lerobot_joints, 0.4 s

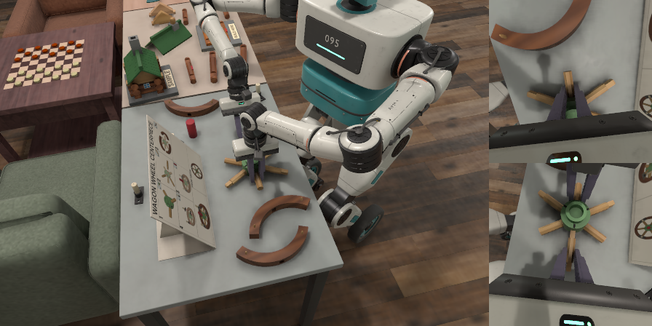R joints 87 60 -112 133 -115 52 16, 352 -141 26, 17 33 -93, 89 -46 0, 18. L joints 84 9 -102 91 -97 78 147, 416 -12 14, 1 1 -100, 90 -44 0, 19. Torso joints 222. Base. Camera 852 521 910, -38 -52 -77, -77 64 -5
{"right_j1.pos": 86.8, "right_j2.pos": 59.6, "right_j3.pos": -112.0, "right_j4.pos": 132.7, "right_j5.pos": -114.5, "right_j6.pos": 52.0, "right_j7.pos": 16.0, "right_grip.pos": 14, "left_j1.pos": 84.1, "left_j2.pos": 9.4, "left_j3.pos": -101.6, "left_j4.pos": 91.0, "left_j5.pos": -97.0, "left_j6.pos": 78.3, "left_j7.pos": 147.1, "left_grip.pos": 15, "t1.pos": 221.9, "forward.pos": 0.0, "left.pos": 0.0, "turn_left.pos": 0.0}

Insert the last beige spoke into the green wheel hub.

{"right_j1.pos": 85.5, "right_j2.pos": 57.2, "right_j3.pos": -110.3, "right_j4.pos": 131.4, "right_j5.pos": -115.9, "right_j6.pos": 49.5, "right_j7.pos": 17.4, "right_grip.pos": 0, "left_j1.pos": 83.4, "left_j2.pos": 9.2, "left_j3.pos": -100.7, "left_j4.pos": 91.5, "left_j5.pos": -96.5, "left_j6.pos": 77.1, "left_j7.pos": 146.6, "left_grip.pos": 0, "t1.pos": 221.9, "forward.pos": 0.0, "left.pos": 0.0, "turn_left.pos": 0.0}
